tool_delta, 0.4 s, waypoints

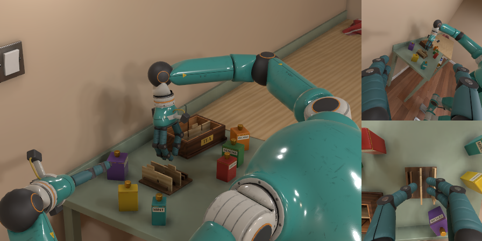R -20 812 1535, 12 99 -11, -60 -1 -80, 18, tips 0 -18 145, 12 17 147, -12 17 147. L -214 617 1061, 19 27 94, 92 -38 -8, 126, tips 0 75 145, 12 -74 147, -12 -74 147. Base. Camera 918, 0 42 91, 100 -1 0

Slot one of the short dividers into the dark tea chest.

R494498546502500505499t500500500i500500500m500500500 L500500500
